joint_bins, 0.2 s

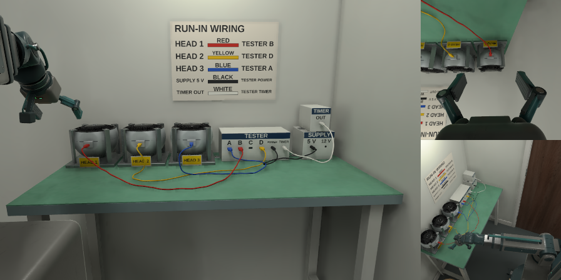R joints -16 94 37 37 -14 -50 20, 726 150 209, 72 1 -69, -2 100 0, 96. Torso joints 591. Base. Camera -69 -225 313, 97 -5 -22, -5 -100 -1

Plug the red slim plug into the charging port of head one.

done
